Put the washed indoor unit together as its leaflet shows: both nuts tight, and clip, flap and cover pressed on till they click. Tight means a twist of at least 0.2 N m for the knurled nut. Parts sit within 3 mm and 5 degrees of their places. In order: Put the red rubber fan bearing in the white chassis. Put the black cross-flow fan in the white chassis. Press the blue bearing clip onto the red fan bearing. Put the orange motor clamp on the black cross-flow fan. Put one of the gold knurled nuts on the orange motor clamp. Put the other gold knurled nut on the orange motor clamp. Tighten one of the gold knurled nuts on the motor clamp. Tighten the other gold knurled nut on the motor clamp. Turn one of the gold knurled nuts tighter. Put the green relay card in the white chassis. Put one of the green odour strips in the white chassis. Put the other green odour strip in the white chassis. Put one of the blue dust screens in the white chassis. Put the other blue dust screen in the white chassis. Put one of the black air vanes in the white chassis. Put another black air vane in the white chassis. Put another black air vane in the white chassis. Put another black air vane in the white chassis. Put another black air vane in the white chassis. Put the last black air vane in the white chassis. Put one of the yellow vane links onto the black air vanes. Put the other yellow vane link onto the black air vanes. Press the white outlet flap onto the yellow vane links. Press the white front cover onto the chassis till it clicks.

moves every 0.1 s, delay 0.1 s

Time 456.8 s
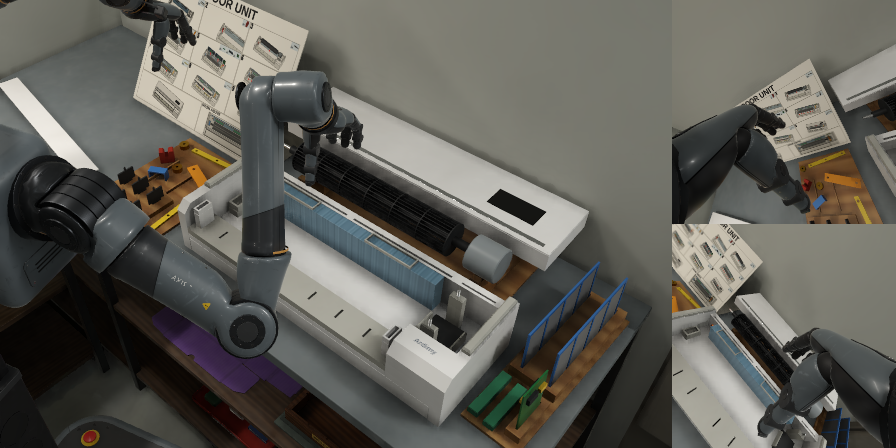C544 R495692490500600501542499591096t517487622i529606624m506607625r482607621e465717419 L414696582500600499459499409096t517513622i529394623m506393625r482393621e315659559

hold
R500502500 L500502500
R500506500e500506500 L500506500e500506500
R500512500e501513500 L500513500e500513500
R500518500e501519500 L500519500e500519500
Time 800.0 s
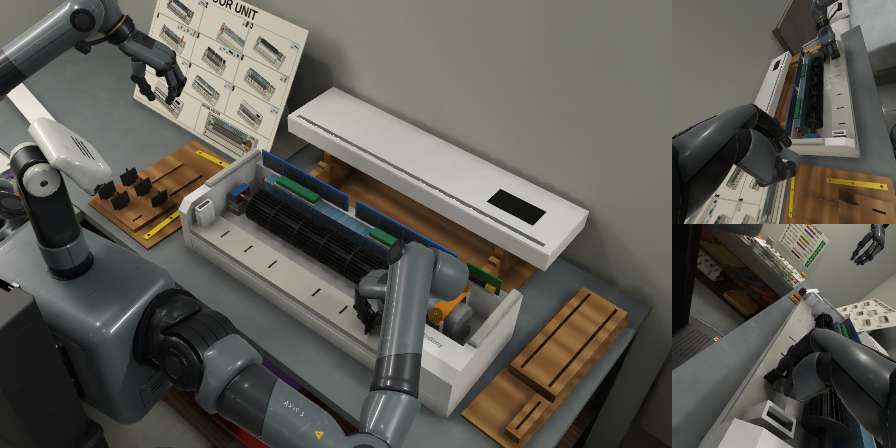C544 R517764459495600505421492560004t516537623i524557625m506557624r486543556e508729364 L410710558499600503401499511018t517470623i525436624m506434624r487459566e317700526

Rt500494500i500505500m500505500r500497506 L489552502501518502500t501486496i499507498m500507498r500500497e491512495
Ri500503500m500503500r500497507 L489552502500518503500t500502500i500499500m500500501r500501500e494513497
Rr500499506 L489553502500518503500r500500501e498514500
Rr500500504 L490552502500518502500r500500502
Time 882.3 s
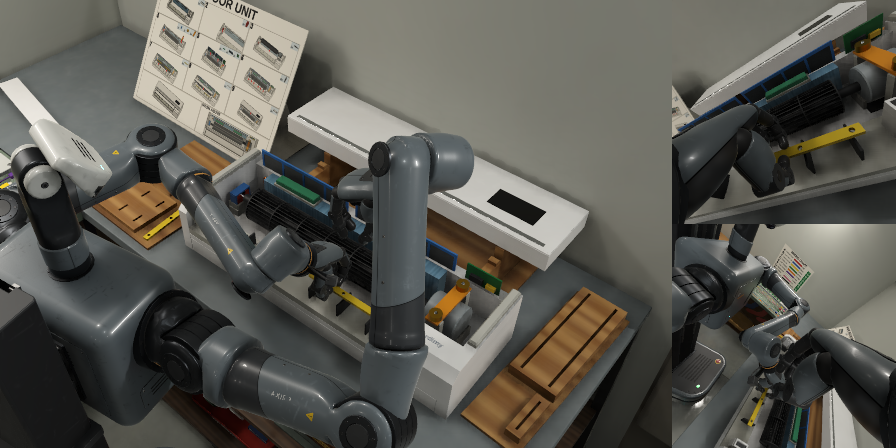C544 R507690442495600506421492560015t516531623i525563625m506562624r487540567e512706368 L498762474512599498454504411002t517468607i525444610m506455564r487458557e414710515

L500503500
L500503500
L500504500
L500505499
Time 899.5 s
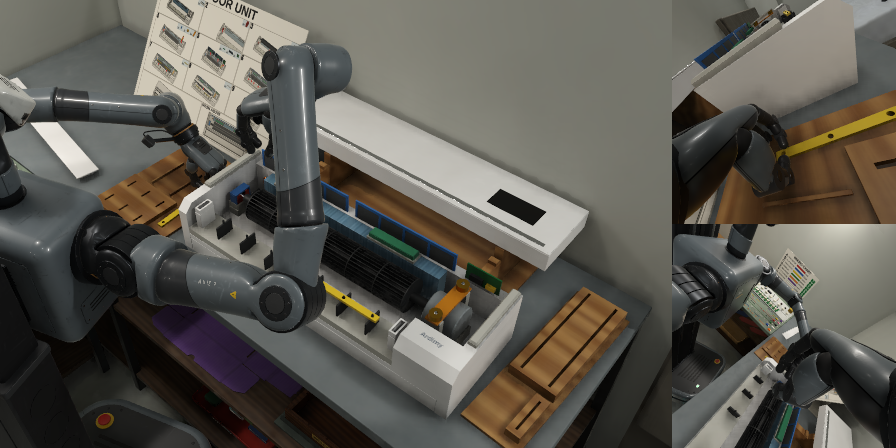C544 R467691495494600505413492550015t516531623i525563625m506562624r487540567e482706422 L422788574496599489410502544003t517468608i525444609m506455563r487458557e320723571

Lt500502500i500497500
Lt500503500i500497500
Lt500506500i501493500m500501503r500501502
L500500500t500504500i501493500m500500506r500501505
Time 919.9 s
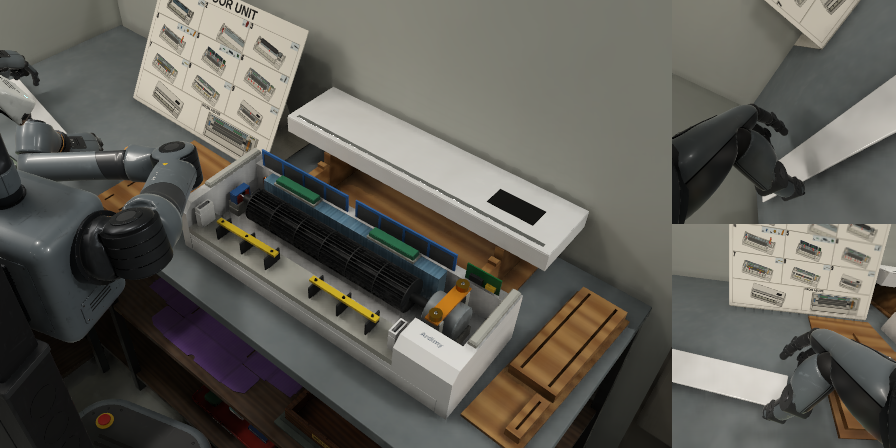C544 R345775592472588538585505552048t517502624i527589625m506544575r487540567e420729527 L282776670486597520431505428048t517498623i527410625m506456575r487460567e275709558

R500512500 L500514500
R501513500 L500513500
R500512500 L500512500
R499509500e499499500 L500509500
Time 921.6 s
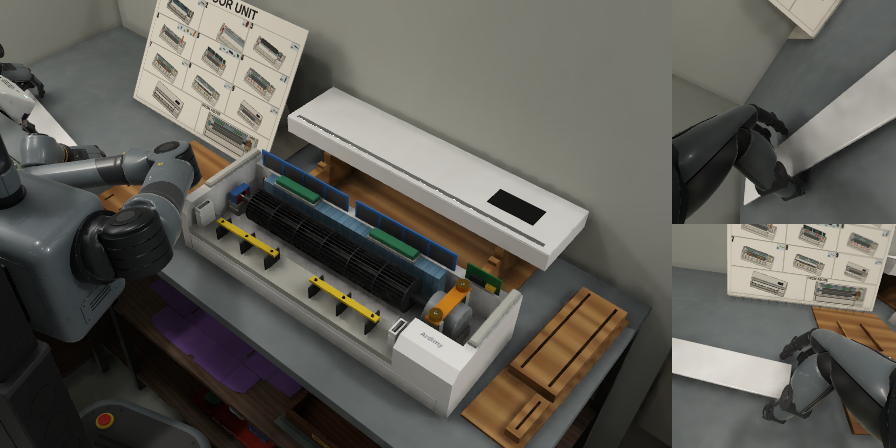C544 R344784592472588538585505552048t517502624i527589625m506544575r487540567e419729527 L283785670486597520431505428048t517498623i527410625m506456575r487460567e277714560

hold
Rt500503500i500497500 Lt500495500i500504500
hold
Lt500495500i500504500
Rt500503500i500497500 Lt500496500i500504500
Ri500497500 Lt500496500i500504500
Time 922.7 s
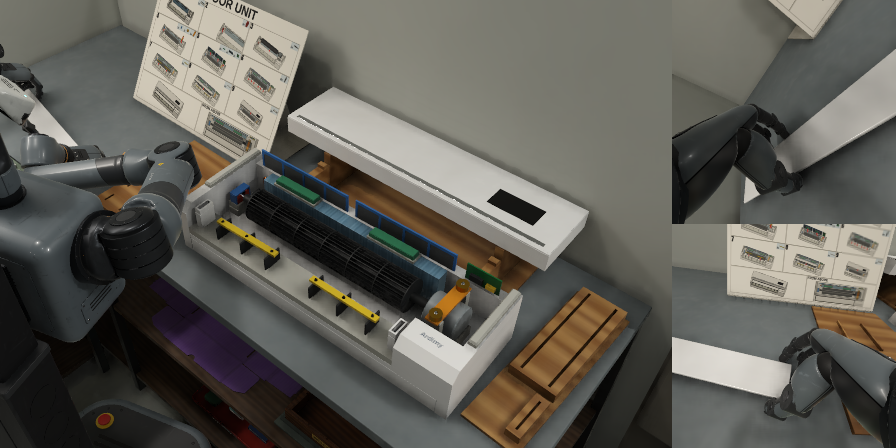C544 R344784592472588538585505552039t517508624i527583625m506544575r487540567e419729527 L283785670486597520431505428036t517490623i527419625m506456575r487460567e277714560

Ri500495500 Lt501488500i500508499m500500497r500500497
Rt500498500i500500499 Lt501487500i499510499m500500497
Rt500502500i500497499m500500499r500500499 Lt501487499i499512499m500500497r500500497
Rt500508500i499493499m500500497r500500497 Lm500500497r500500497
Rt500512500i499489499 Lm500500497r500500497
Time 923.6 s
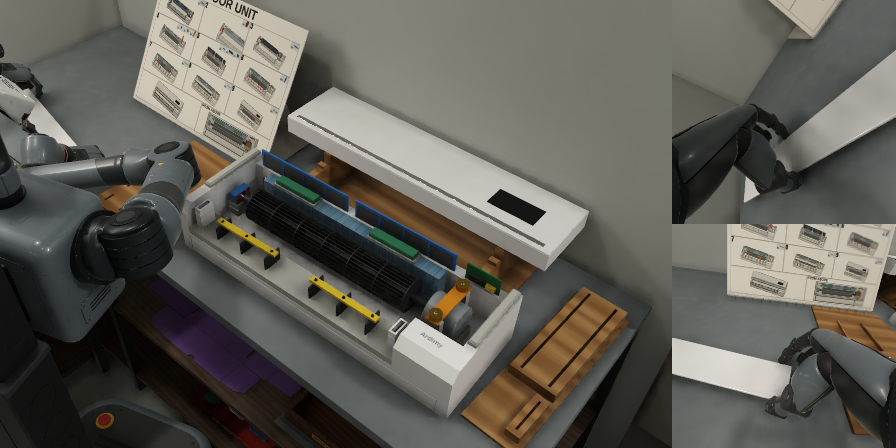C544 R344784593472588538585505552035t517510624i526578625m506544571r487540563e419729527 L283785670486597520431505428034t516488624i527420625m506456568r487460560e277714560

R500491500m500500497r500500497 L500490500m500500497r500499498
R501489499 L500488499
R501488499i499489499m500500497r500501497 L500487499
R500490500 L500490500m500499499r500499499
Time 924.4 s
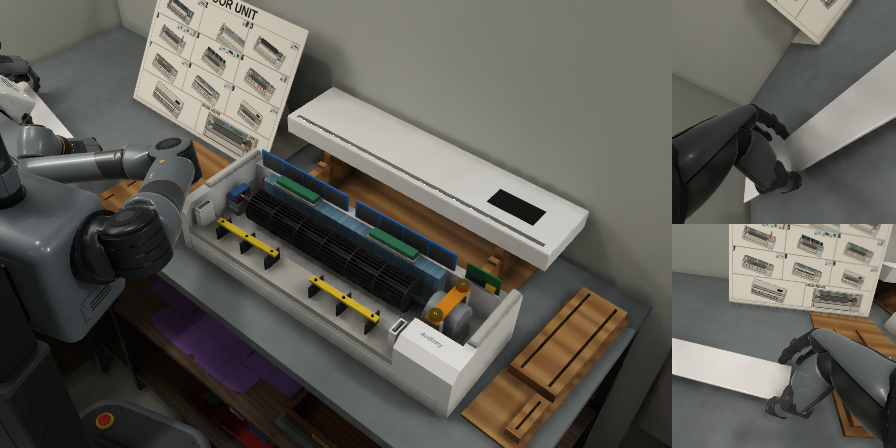C544 R344778593472588538585505552035t517509624i526578625m506544564r487542557e419727527 L283780670486597520431505428034t516488624i527420625m506455564r486458557e276711559

R500506500 L500506500
R500513500 L500512500
R500513500500499500500 L500513500
R500509499 L501510500
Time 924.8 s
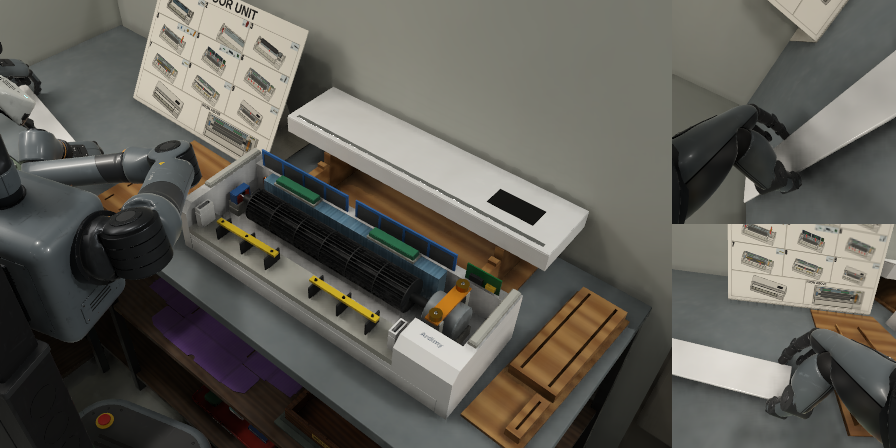C544 R344782593472588538585505552035t517509624i526578625m506544564r487542557e419728527 L283783670486597520431505428034t516488624i527420625m506455564r486458557e276712560

R500505499 L501505499
R500503499 L500502499
hold
hold
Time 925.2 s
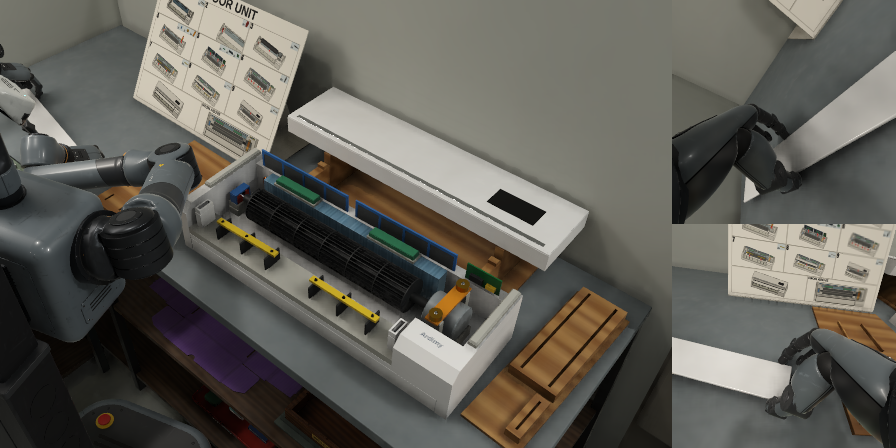C544 R344784593472588538585505552035t517509624i526578625m506544564r487542557e419730527 L283785670486597520431505428034t516488624i527420625m506455564r486458557e277714560

hold
R501500500500500500500t501506500i500494499
Rt500499500i500499500
Ri500501500
Rt500499500i500502500
Rt500498500i500502500
Rt500497500i500503500
Rt500497500i500503500
Rt500499500i500505500m500499504r500499504
Rt500502500m500499507r500499505
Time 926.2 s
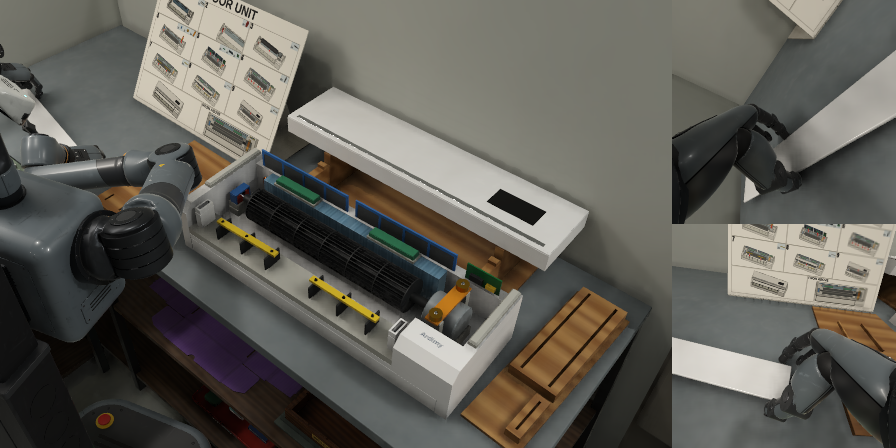C544 R344784593472588538585505552042t517505624i527582625m506544564r487542557e419730527 L283785670486597520431505428034t516488624i527420625m506455564r486458557e277714560

Ri500502500m500499507r500499505
Rm500501506r500499506
R500501499499500501500m500501504
Re500497501
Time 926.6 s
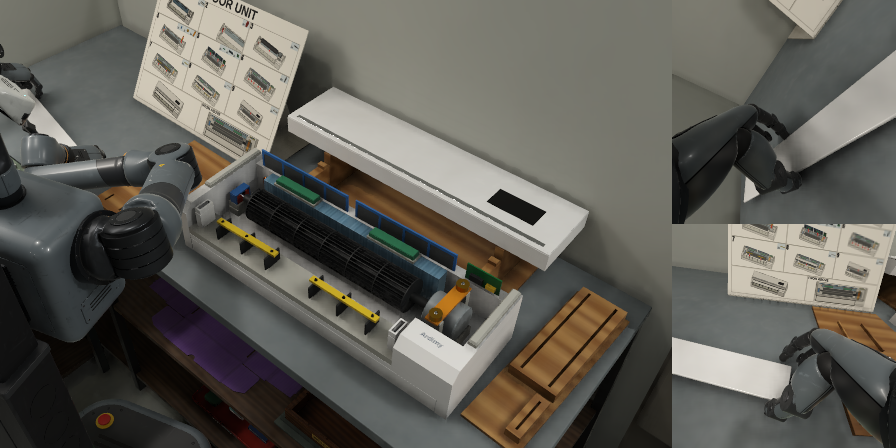C544 R344784593472588538585505552041t517507624i527585625m506543572r487540563e419730527 L283785670486597520431505428034t516488624i527420625m506455564r486458557e277714560

R500501500499500501500
R500501500m500500501r500500501
hold
hold
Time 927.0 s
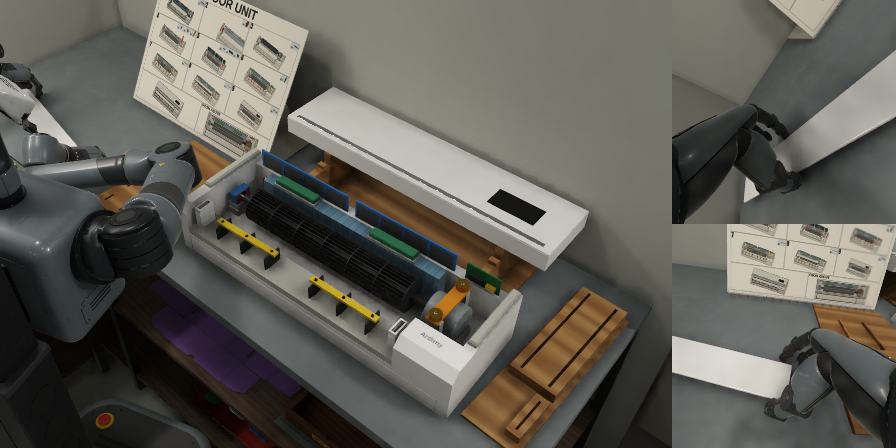C544 R344785593470588536585507552041t517507624i527585625m506544574r487540566e419729527 L283785670486597520431505428034t516488624i527420625m506455564r486458557e277714560

Ri500497500
Rt500503500i500495500
hold
Ri500495500
Rt500502500i500495500
Rt500499500i500499500
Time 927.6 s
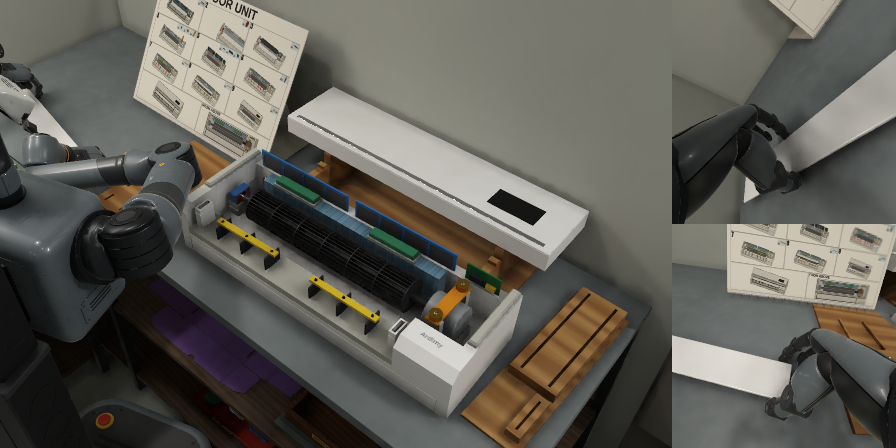C544 R344785593470588536585507552037t517509624i527580625m506544575r487540567e419729527 L283785670486597520431505428034t516488624i527420625m506455564r486458557e277714560

Rt500504500i500496500m500500499r500500499
Rt500509500i499492499m500500497r500500497
Rt500512500i499489499
R500498499m500500497r500500497 L500498500
R500495499t501512499i499488498m500500497r500500497 L500495500
R500492500m500500497r500500497 L500492500
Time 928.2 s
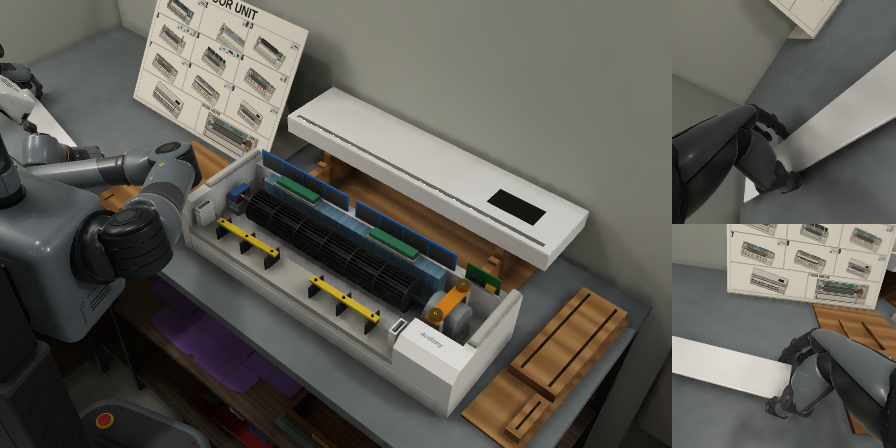C544 R344785592470588536585507552035t516510624i526579625m506544572r487540564e419729527 L283785670486597520431505428034t516488624i527420625m506455564r486458557e277714560

R500490500m500500497r500500497 L500490499
R500489499 L500488499
R500489499m500500497r500501497 L500488500e500492500
R500492500 L501492500
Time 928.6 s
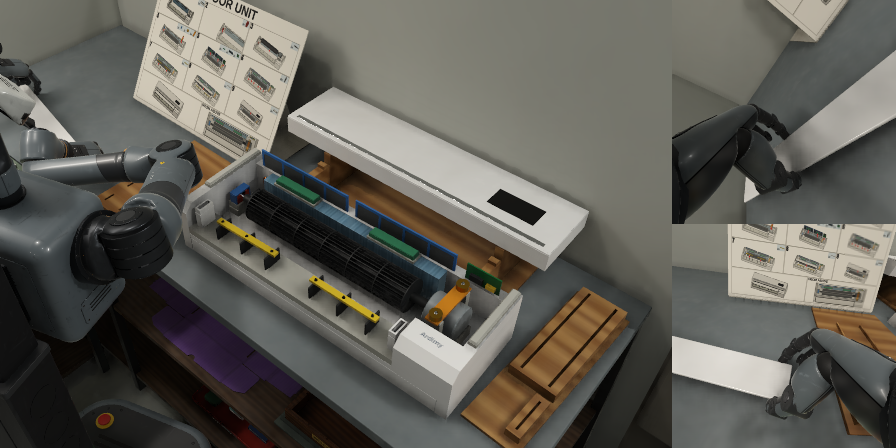C544 R344781592470588536585507552035t516509624i526578625m506544568r487540560e420728527 L283781670486597520431505428034t516488624i527420625m506455564r486458557e276712559

hold
Rt502513499m500500497r500501499
hold
hold
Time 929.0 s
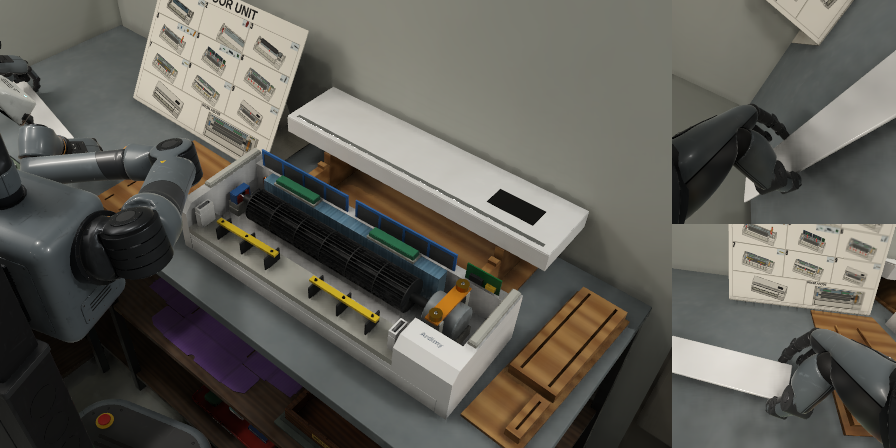C544 R344779592470588536585507552035t516510624i526578625m506544565r487541558e420727527 L283779670486597520431505428034t516488624i527420625m506455564r486458557e276710559

Rm500501499r500501499
Le497506499
Le495510497
Le497511498
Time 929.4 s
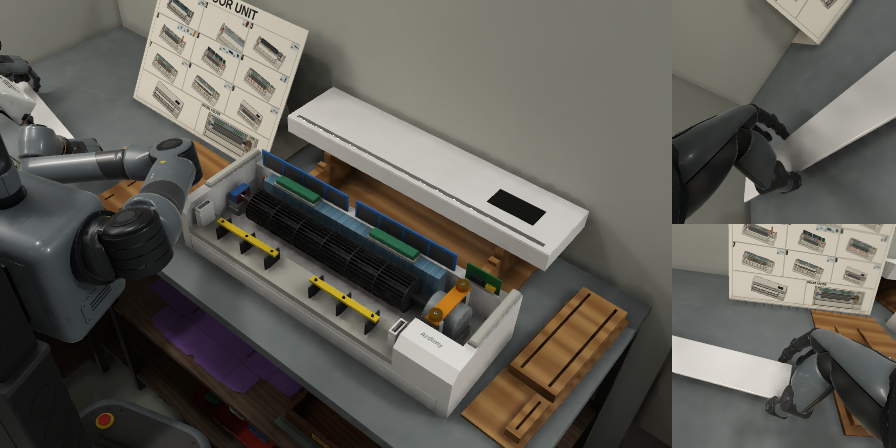C544 R344779592470588536585507552035t516510624i526578625m506545563r486542557e420728527 L283780670486597520431505428034t516488624i527420625m506455564r486458557e276711559

Re499500500 Lt503488499e498508498
Re501508497
Re500517495
R503497499 L502497498
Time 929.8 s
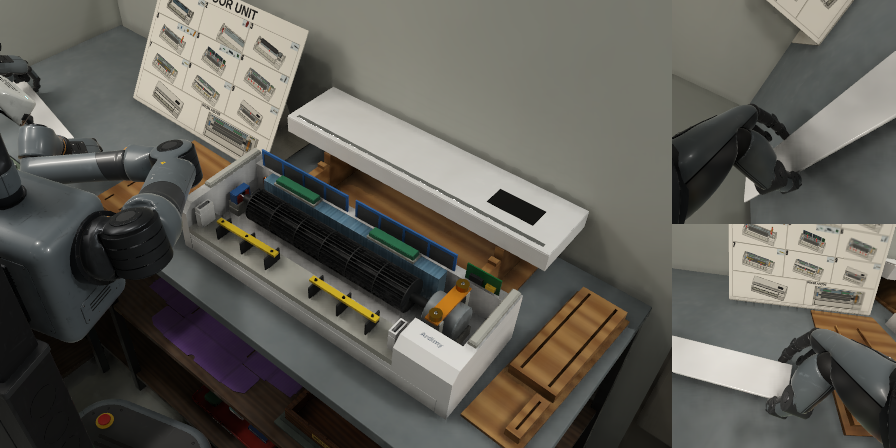C544 R344779592470588536585507552035t516510624i526578625m506545563r486543556e420729527 L283780670486597520431505428034t517488624i527420625m506455564r486458557e274715558

R512488495499500501500 L510490494498500501500
R523478491497499502500 L519482488497499502500
R532470487496498502500e536491498 L528475483496499502500
R537466485496498502500e541488495 L533471480496498502500
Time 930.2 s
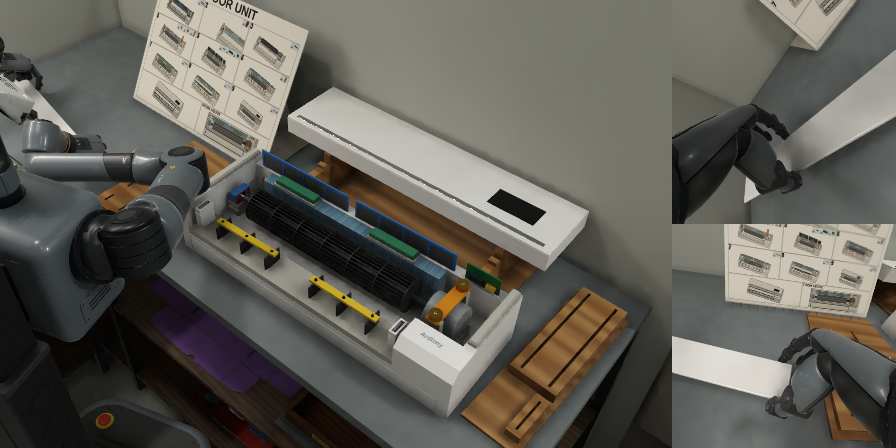C544 R349774590469589534585509552035t516510624i526578625m506545563r486543556e426731526 L287776668485597518431502427035t517488624i527420625m506455564r486458557e271711556

R538464485495498502500e540489492 L533471480495498502500e492484490
R537464485495498502500e537491490 L532472480495498502500e494489493
R537465485495498502500e535491488 L532472480495498502500
R538465485494498502500e533488487 L533472480495498502500
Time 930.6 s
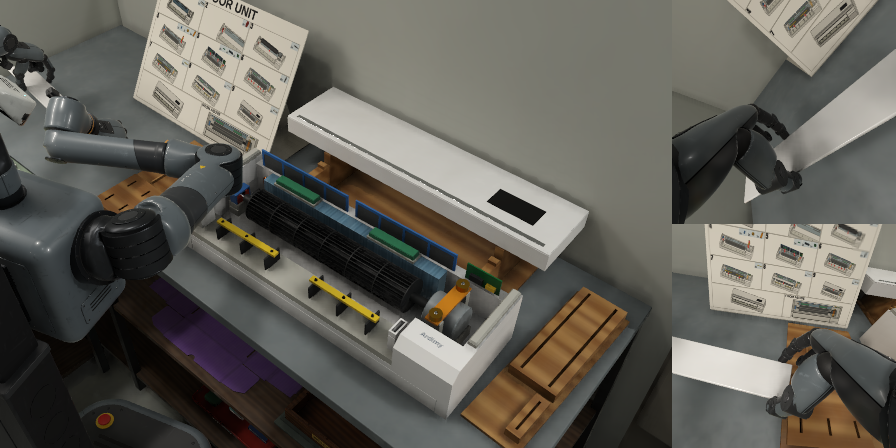C544 R365759584465589528583516554035t516510624i526578625m506545563r486543556e444727522 L301763659481598511433495425034t517488624i527420625m506455564r486458557e267703552

R538465486495498502500e536472485 L534471480495499501500
R539465486495498502500e538462481 L534471479495499501500
R540467485496498502500e535471477 L534472479496498502500
R540470485497497502500e532490474 L535473479497497502500
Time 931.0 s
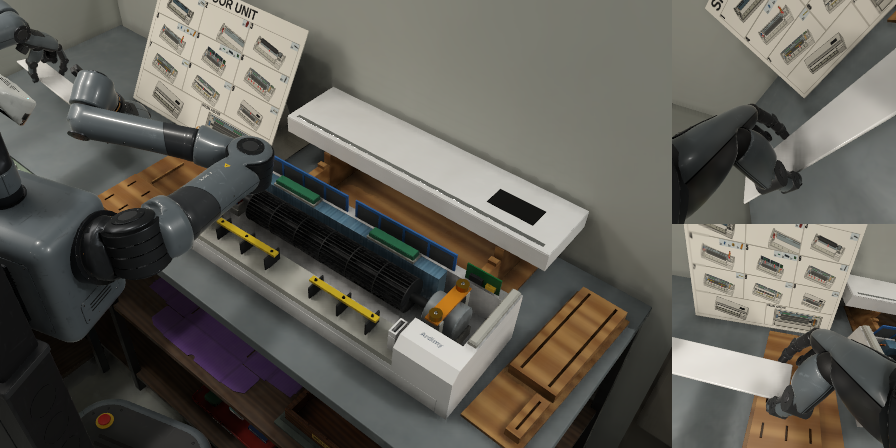C544 R382744577461590520581522555035t516510624i526578625m506545563r486543556e460717515 L315751650478598503436488424034t517488624i527420625m506455564r486458557e268699551

R542474486497497502500e528499473 L536474478497497502500
R544477487497497502500 L537475478498498502500
R545479487499496502500 L538475478499498502500
R546482486500496502500 L538477477500497502500
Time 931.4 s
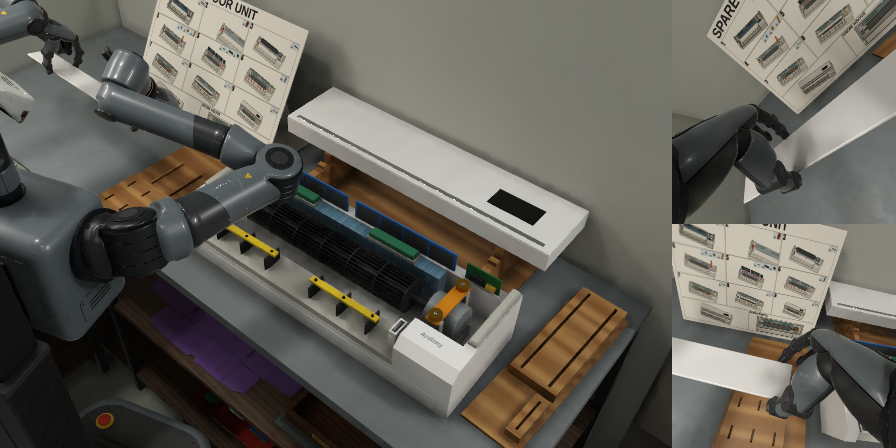C544 R401732570458589516578526557035t516510624i526578625m506545563r486543556e474714502 L331739640475597499439484422034t517488624i527420625m506455564r486458557e270695553

R547485486501497502500 L539476478501496502500
R548488487501496502500 L540478477501496502500
R549490488502496502500 L541479477502497502500e519490509
R550493488503496503500e516497448 L541480477503497502500
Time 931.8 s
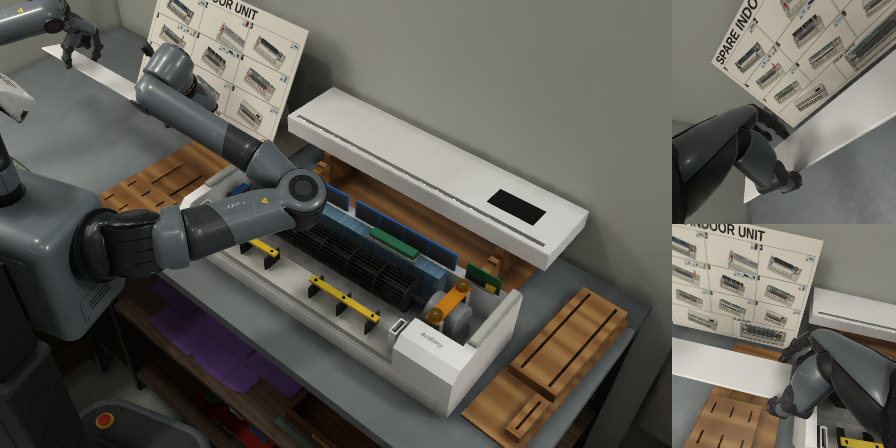C544 R421725564455588514573528562035t516510624i526578625m506545563r486543556e485714483 L347729630472596499445483419034t517488624i527420625m506455564r486458557e276693557

R550496488504495503500t504512499e512495445 L541481476504496502500
R551497488505495502500e507496446 L542482476504495502500
R551500488505496502500e503497447 L542483476504496502500
R550501488505496502500e499494450 L542485475505496502500
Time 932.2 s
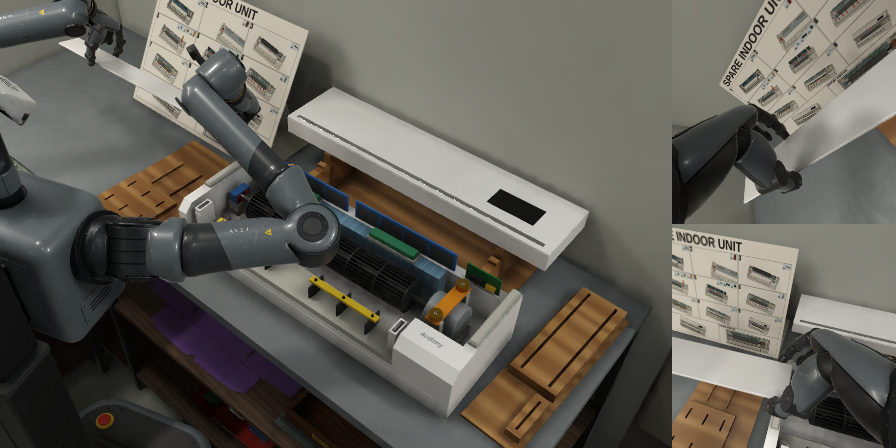C544 R443723559450585516568526568035t517510623i526578625m506545563r486543556e490713459 L365721620469595503450486414034t517488624i527420625m506455564r486458557e286688561

R548502486505496502500 L541488473505496502500
R547503483504497501500 L541490471504497502500
R545503479503497501500e494510468 L540493469504498501500
R542504476503498501500e495525476 L539495468503498501500e518498503
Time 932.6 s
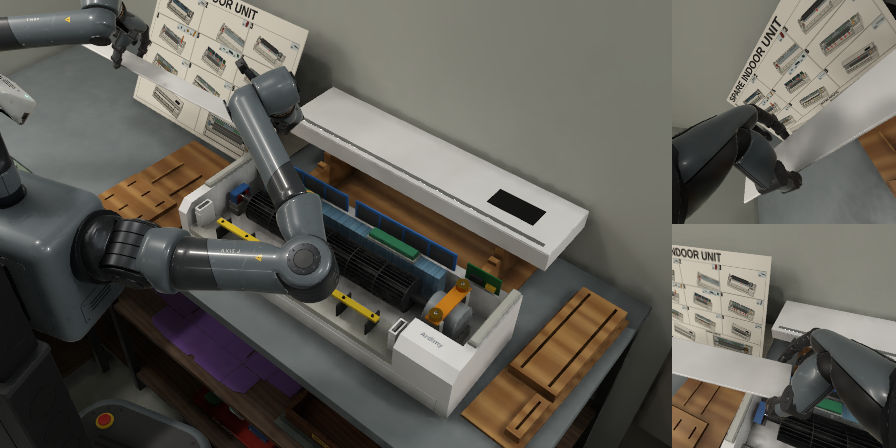C544 R465724552447583520563523574035t517510623i526578625m506545563r486543556e488711439 L383715608466594508456491411034t517488624i527420625m506455564r486458557e300685565

R540506473503499501500 L538498467502498501500e535493502
R538507470502499500500 L537501466502498501500e536492500
R535508466 L535504464502499500500
R532508463 L533506462501500499500e530493496
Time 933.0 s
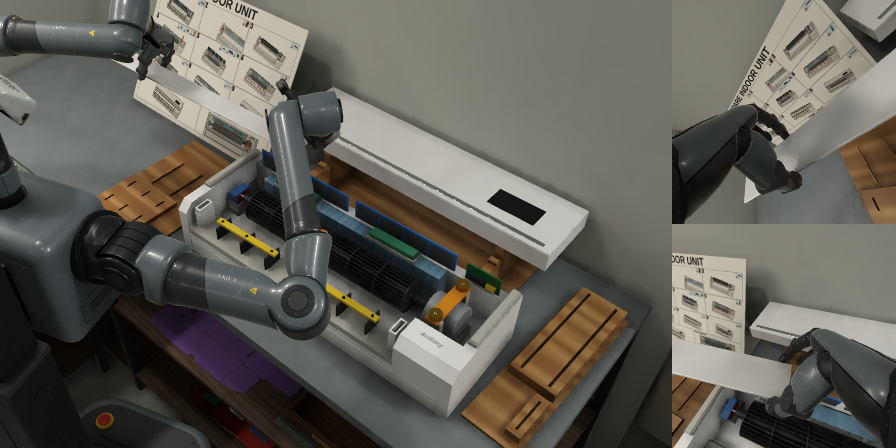C544 R483726541446581522561519577035t517510623i526578625m506545563r486543556e485724429 L400715594464593511459495409034t517488624i527420625m506455564r486458557e316682566

R529509461 L530509462500501499500e528492495
R526509459499501499500 L527512462500501499500e527497496
R523510457499502498500 L526515462499502498500e527501496
R520511456e484516479 L525516462499502498500
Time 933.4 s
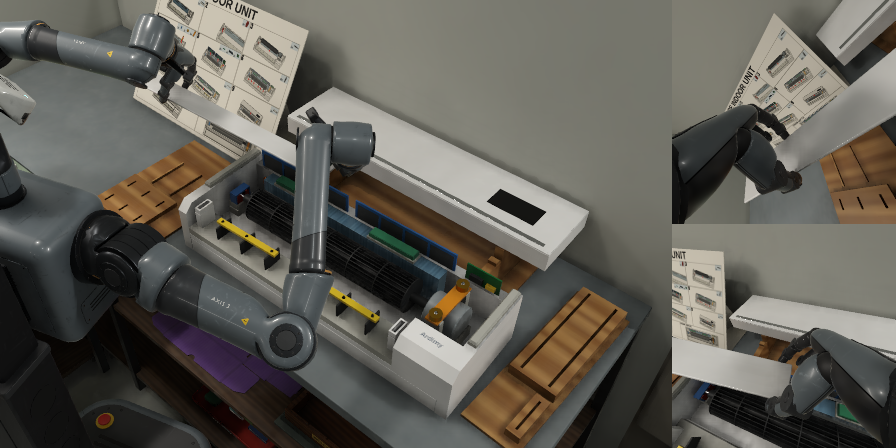C544 R496729524447582523562518577035t517510623i526578625m506545563r486543556e480735421 L413719577466593512458496409034t517488624i527420625m506455564r486458557e329679564

R519511455498502499500e483514479 L524517461499502498500
R519511454497502499500e484513483 L523517461498502498500
R518512455497502499500e484513485 L523517461498503498500
R518512455498502499500e484511486 L524517461498503498500
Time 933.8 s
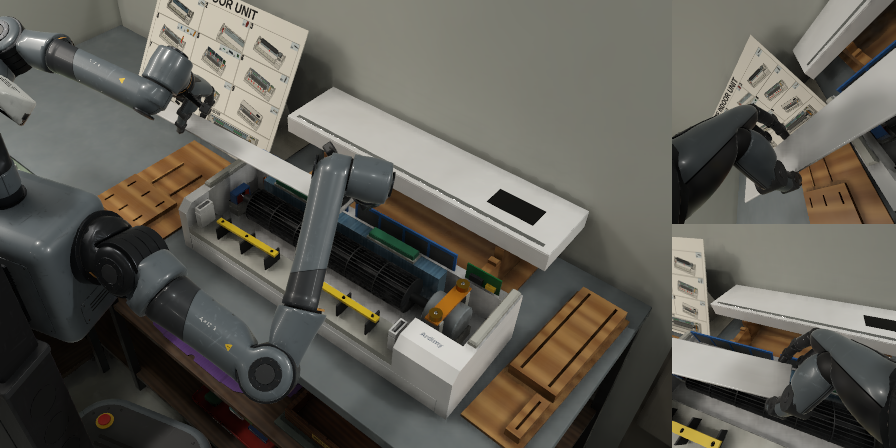C544 R506734504450583524564518574035t517510623i526578625m506545563r486543556e472742412 L424726560468594511455496411034t517488624i527420625m506455564r486458557e341681562

R519512455498502499500 L524518461499502498500
R519512455498502499500 L524518461499502498500
R518512455498502499500 L524518462498502498500t501488499
R518512455498502499500e488502488 L524517461498502498500
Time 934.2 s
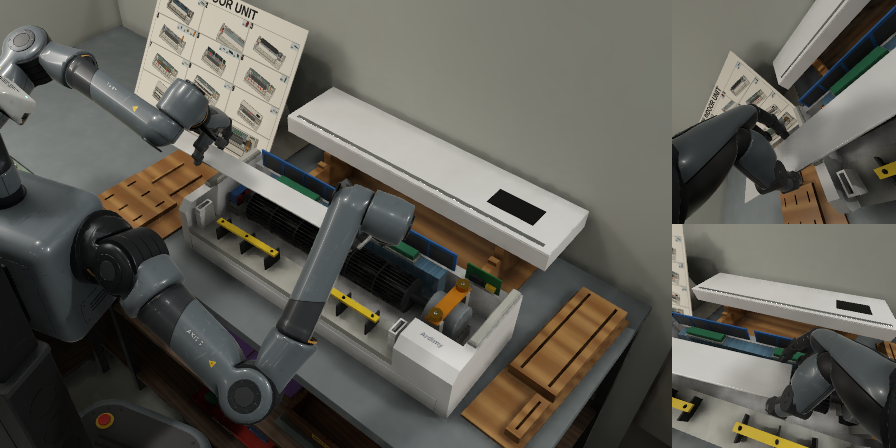C544 R514739484453585524567517572035t517510623i526578625m506545563r486543556e465746406 L435734543471595511452495412034t517488624i527420625m506455564r486458557e354683556

R518512456498502499500e488492482 L523517461499502498500
R518512455498502499500e489491483 L523517461499503498500
R517512455498502499500t502512500 L523517461498503498500
R516513459498502499500 L522518464498502498500
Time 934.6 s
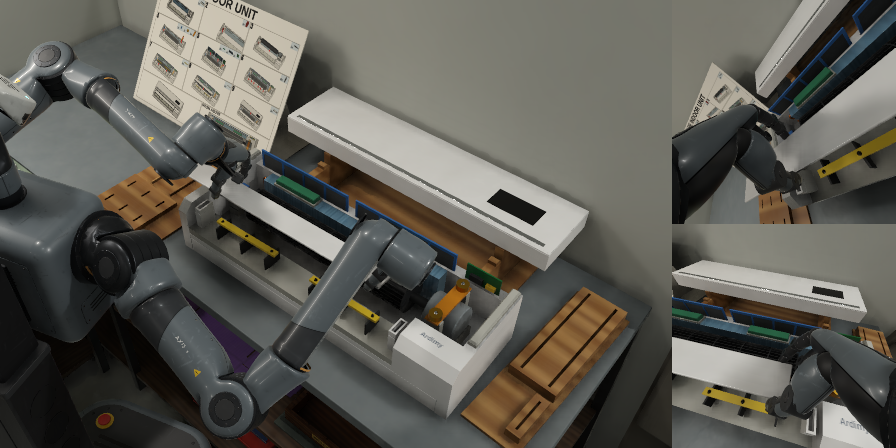C544 R523743464456587523570517569036t517510623i526578625m506545563r486543556e460744399 L445742525474596510449495414034t516488624i527420625m506455564r486458557e367687548

R511516472 L516519475499502498500
R506518485 L509518487
R501513495 L503511495
R499506500 L500504500
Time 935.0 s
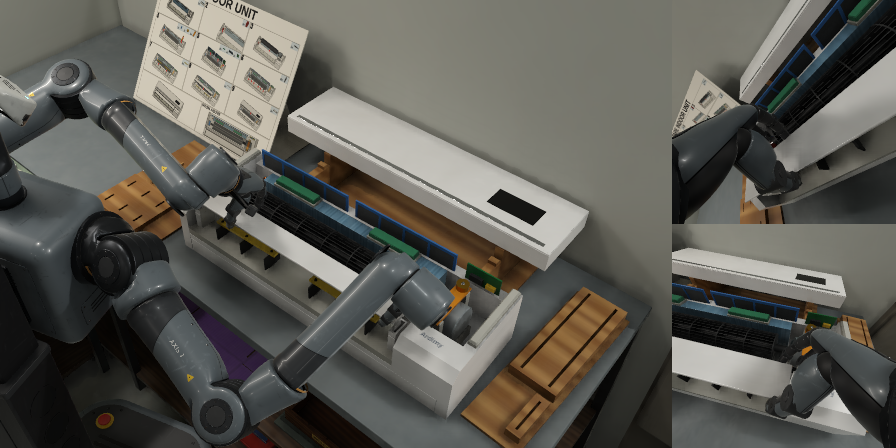C544 R529749450458588523572517568036t517510624i526578625m506545563r486543556e457745398 L452750514476597509447494416034t516488624i527420625m506455564r486458557e375692540

R498503501
hold
hold
hold
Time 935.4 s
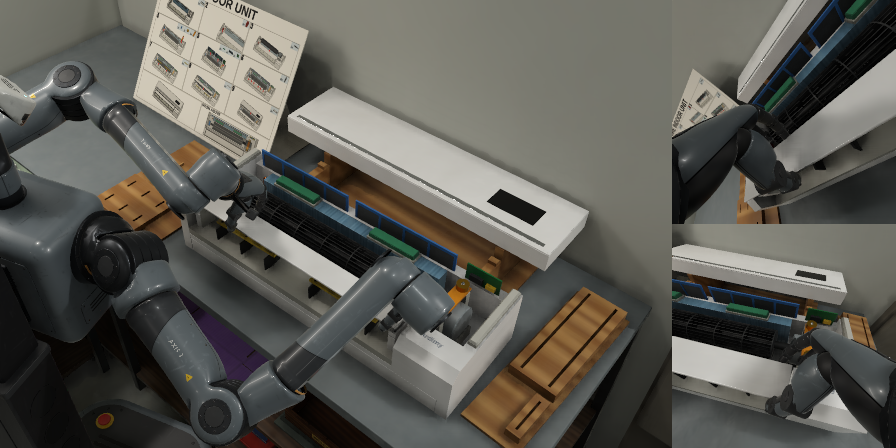C544 R529751450457588523572517568036t517510624i526578625m506545563r486543556e457746398 L452751514476597509447494416034t516488624i527420625m506455564r486458557e375692540

hold
R500503501 L498502498500499500500
R501506502500499500500 L498504496
R501506501 L499504497
R500503500 L500502499
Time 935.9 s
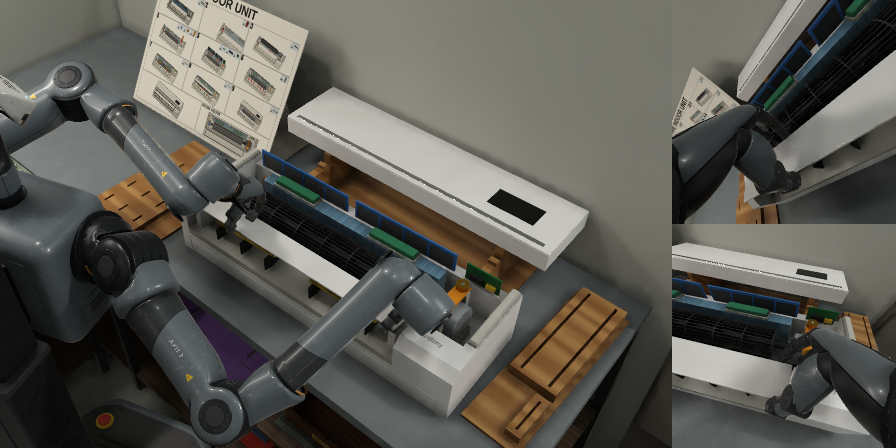C544 R529752450457588522571518568036t517510624i526578625m506545563r486543556e457746398 L452752513476597508448494415034t516488624i527420625m506455564r486458557e375693540

R499502500 L500502500500500500500
R499502501 L499502500t503488499
R499503501 L499503500
R499503500 L500502500
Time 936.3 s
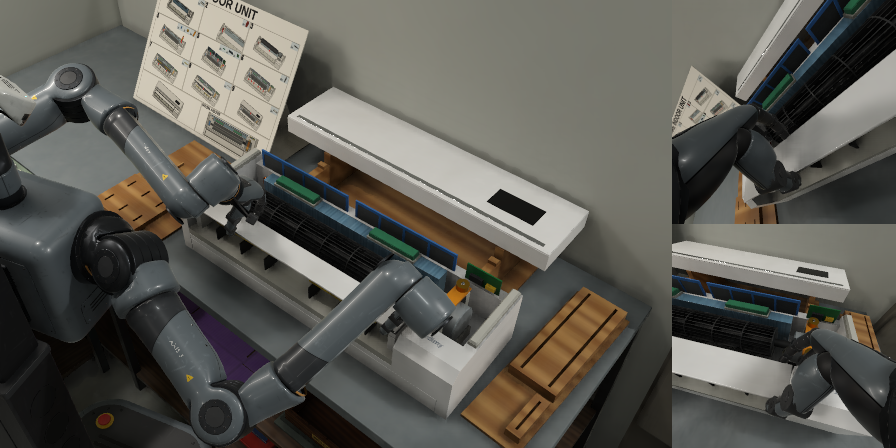C544 R529754450457588522571518568036t517510624i526578625m506545563r486543556e456746398 L452753513476597509448495415034t516488624i527420625m506455564r486458557e375693540

L500501499
R500501500 L500501499
R500501501 L501501501
R501500503 L502500502
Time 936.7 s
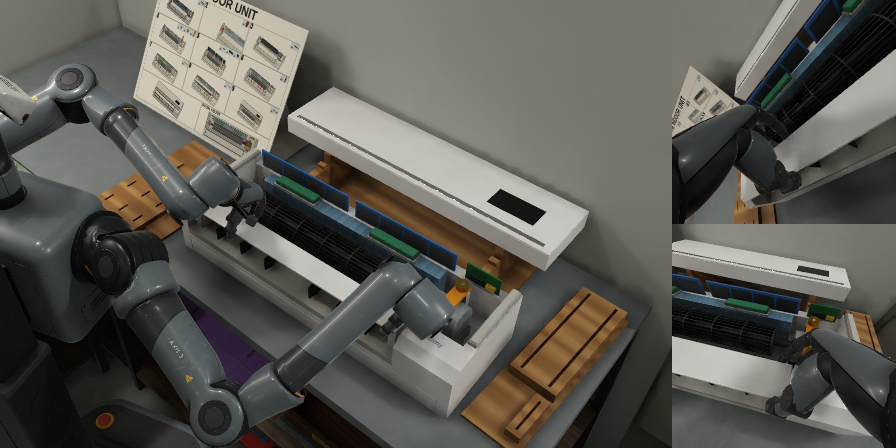C544 R529755450457588522571518568036t517510624i526578625m506545563r486543556e456747398 L452754513476597509448495415034t517488624i527420625m506455564r486458557e376694540

R501500503501500500500 L501500502501500500500
R500500501502500499500 L501500501502500499500
R499501499504500497500 L500501499504500497500
R498502499505500496500 L498502498505500495500
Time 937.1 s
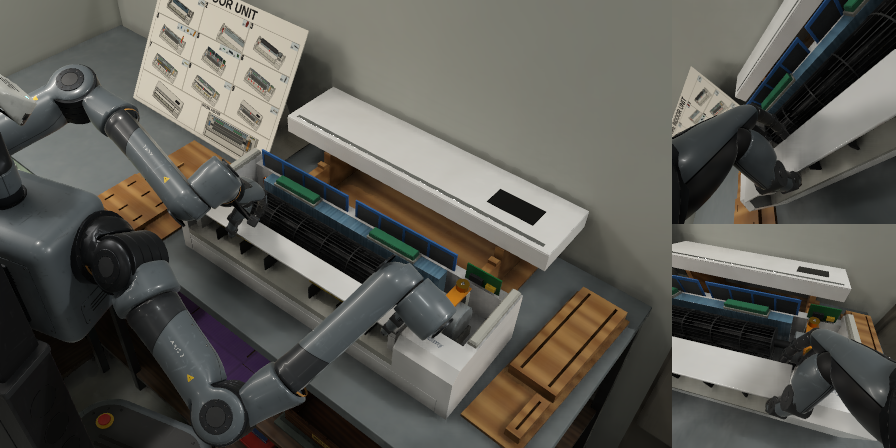C544 R529755451458588523571516569036t517509624i526578625m506545563r486543556e456747398 L452755513476597510448496415034t516488624i527420625m506455564r486458557e376694539

R498502499504500496500 L498502498504500496500e501506501
R498502499503500497500 L499502499503500497500
R499502500 L500502499
L500501499
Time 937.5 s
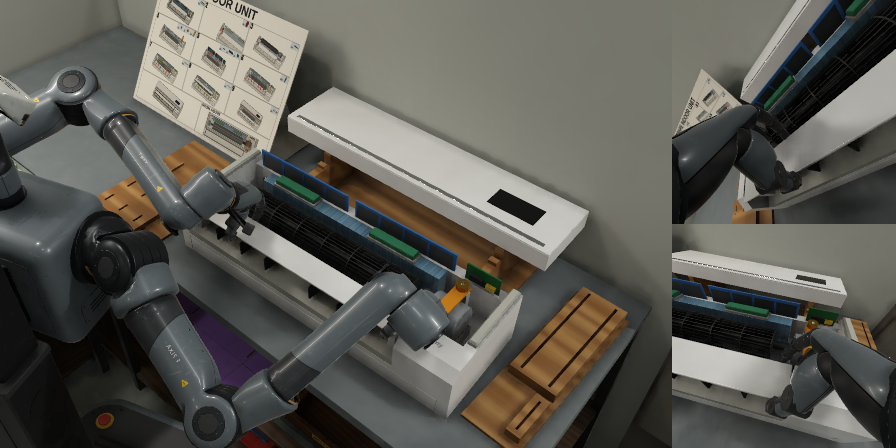C544 R529756450463588529572508569036t517509624i526578625m506545563r486543556e453751398 L452756513482597516448504415035t516488624i527420625m506455564r486458557e376695540

R499501500
hold
hold
hold
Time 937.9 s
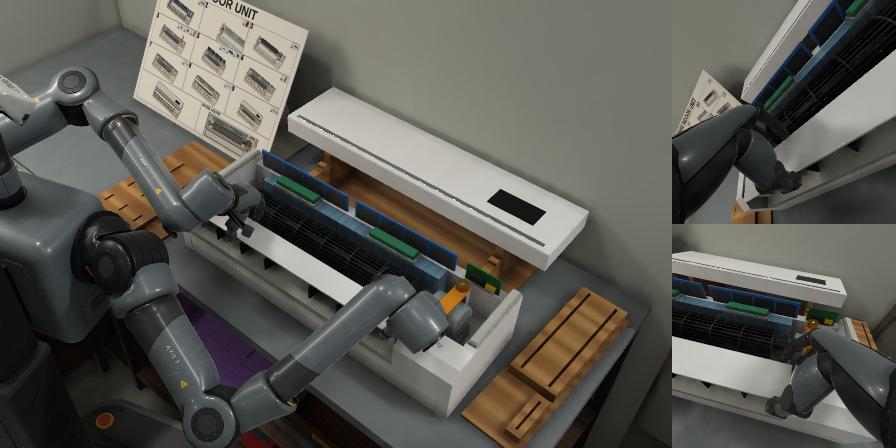C544 R529756450463588529572508569036t516509624i526578625m506545563r486543556e453751398 L452756513482597516448505415034t516488624i527420625m506455564r486458557e376695540

Rt501506500i500494500 L500500500500500501500t501494500i499506500
Rt500501500i500499500 Lt500501500i500501500
Rt500499500i500501500 Li500499500
Rt500498500i500501500 Lt500501500i500499500
Rt500498500i500502500 Lt500502500i500498500
Rt500497500i500503500 Lt500503500i500497500
Rt501495500i501508500m500499504r500499504 Lt501506500i501494500m500501504r500501504
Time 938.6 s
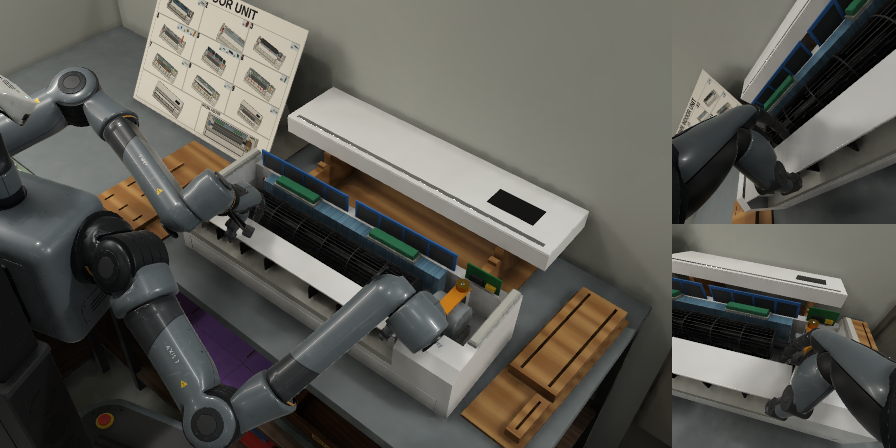C544 R529756451463588529572508569039t516507624i527580625m506545563r486543556e453751398 L452756513482597516448504415038t516491624i527418625m506455564r486458557e376695539

Rt501497500m500498507r500498506 Lt501504500m500500506r500502506
Rt501499500m500499508r500498507 Lm500500506r500502507
Rt500501500i500501500m500500506r500499505 Lm500500506r500501505
Rm500501505r500500504 Lm500501505r500500504
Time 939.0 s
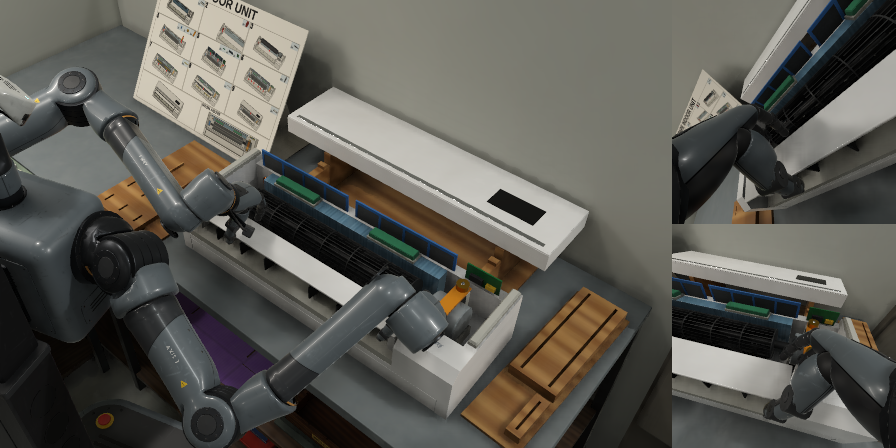C544 R529756451463588529572508569046t517504624i527588625m506543569r487541562e453751398 L452756513481597516448504415045t517495624i527412625m506456569r487460562e376695539

Lm500501504
Rm500500502r500500502 Lm500500502r500500502
Rm500500501
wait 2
R500497500 L500497500
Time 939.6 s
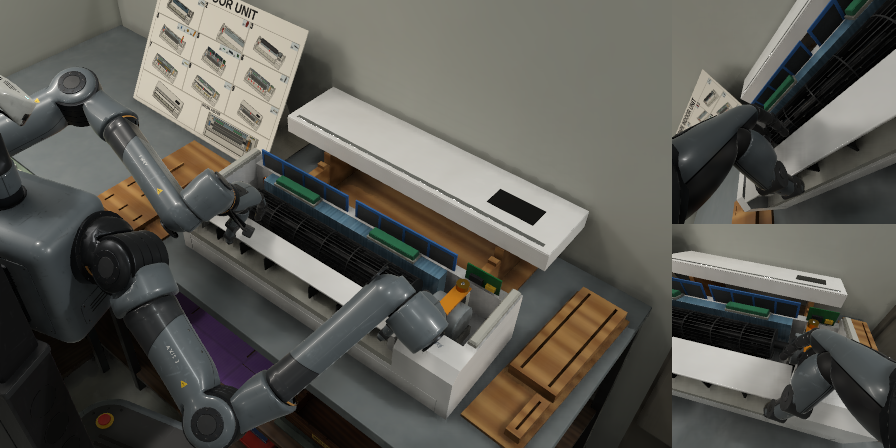C544 R529756451463588529572508569045t517504624i527588625m506544575r487540567e453751398 L452756513481597516448504415045t517496624i527412625m506456574r487460567e376695539

R500493500 L500493500
R500489500 L499489500
R500486500 L499486500
R494486495 L496487494
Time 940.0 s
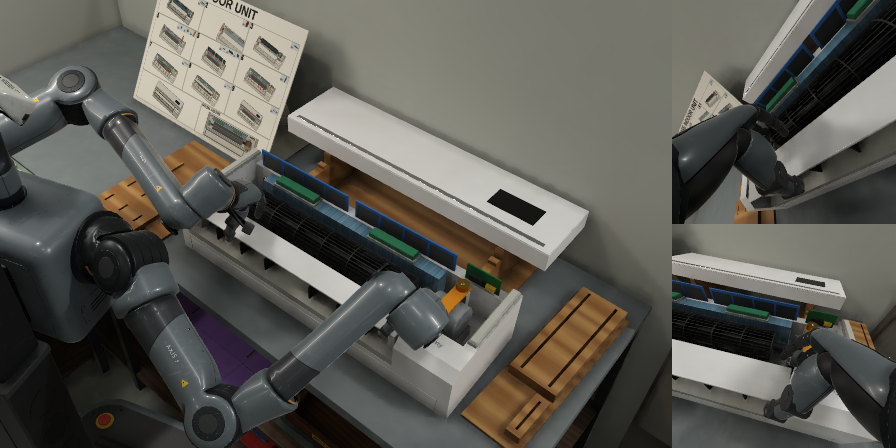C544 R529754450463588529572508569045t517504624i527588625m506544575r487540567e454750398 L452754513482597516448504415045t517496624i527412625m506456575r487460567e376694540

R485489485 L490492485
R481494480 L486496480e502504499
R485498483 L486499483e503510500
R491501490 L491502489
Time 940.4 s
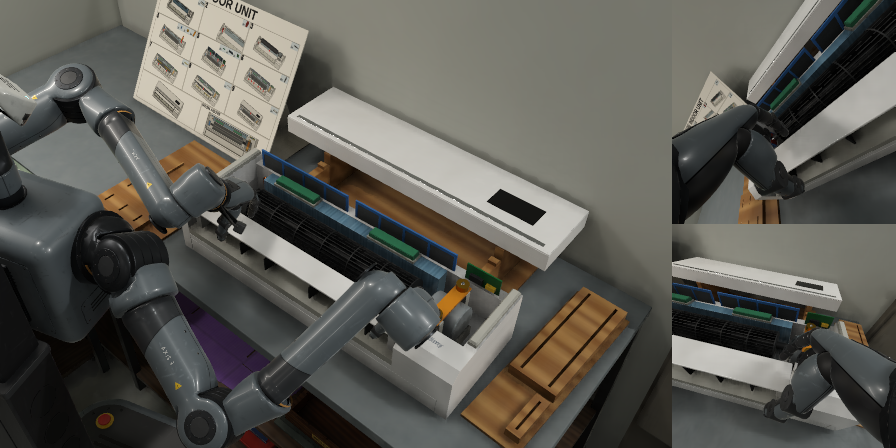C544 R524749445463588529572508569045t517504624i527588625m506544575r487540567e450750396 L448750507482597516448505415045t517496624i527412625m506456575r487460567e376694539

R497502496 L497503496
L499502499
hold
R499500500
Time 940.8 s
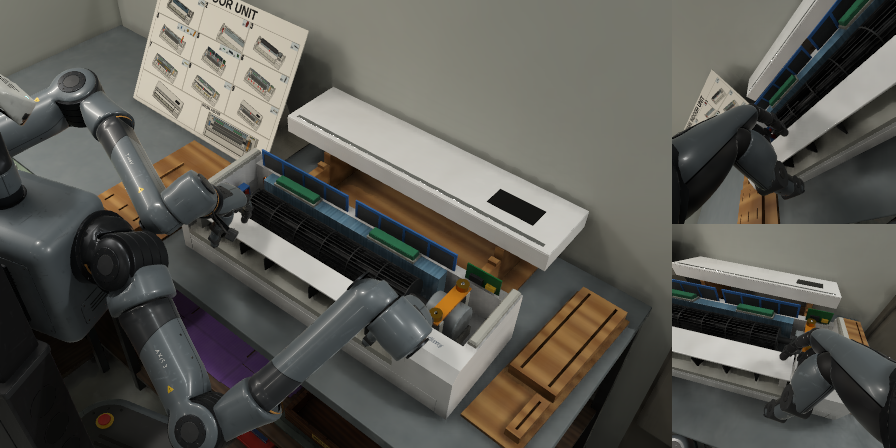C544 R522750442463588529572508569045t517504624i527588625m506544575r487540567e448751395 L446750505482597516448504415045t517496624i527412625m506456575r487460567e376695539

hold
hold
hold
R500504500 L500505501e500497499
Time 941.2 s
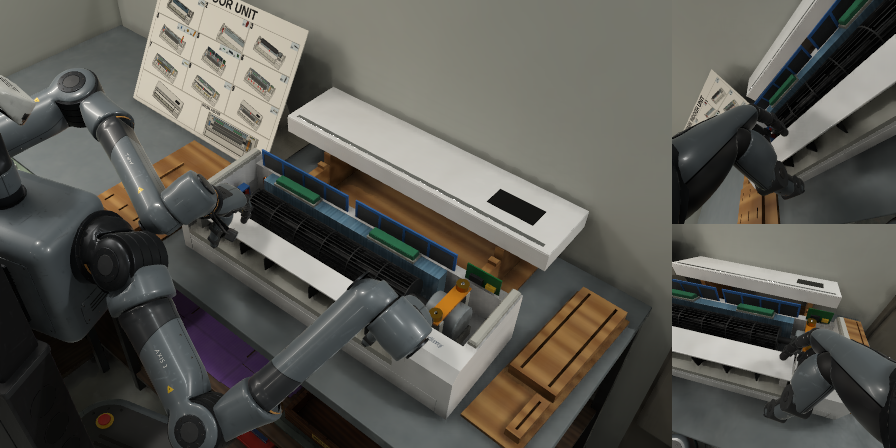C544 R522750442463588529572508569045t517504624i527588625m506544575r487540567e448751395 L446750505482597516448504415045t517496624i527412625m506456575r487460567e376696539

R499509500 L499510501e500497499
R499510500 L499511501e501503500
R500509500 L500509501e501510502
R500509500 L500509500e501509501
